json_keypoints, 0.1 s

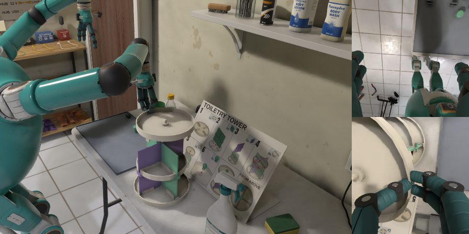R 474 -335 1019, -2 -30 -95, 0 95 -30, 0, tips 0 -6 143, 12 6 144, -12 6 145. L 473 186 1163, 0 0 -100, 0 -100 0, 126, tips 0 75 145, 12 -74 147, -12 -74 147. Base. Camera -109 -1228 1571, 55 69 -48, 79 -61 2
{"right": {"points": [476.4, -298.7, 1133.4, 474.3, -344.1, 1021.9, 474.4, -325.1, 1016.0], "thumb": [0.0, -5.9, 142.7], "index": [11.5, 5.5, 144.5], "middle": [-11.5, 6.4, 144.8]}, "left": {"points": [473.1, 185.8, 1283.4, 472.8, 113.2, 1163.2, 472.7, 259.3, 1163.6], "thumb": [0.0, 75.1, 145.4], "index": [11.5, -74.0, 146.6], "middle": [-11.5, -74.0, 146.6]}, "base": [0.0, 0.0, 0.000]}

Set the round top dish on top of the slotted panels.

{"right": {"points": [486.7, -321.8, 1129.0, 474.7, -367.1, 1018.1, 478.8, -348.6, 1011.9], "thumb": [0.0, 19.7, 125.7], "index": [11.5, -14.5, 132.5], "middle": [-11.5, -14.9, 132.7]}, "left": {"points": [473.0, 186.2, 1283.6, 472.8, 113.5, 1163.4, 472.6, 259.6, 1163.8]}}
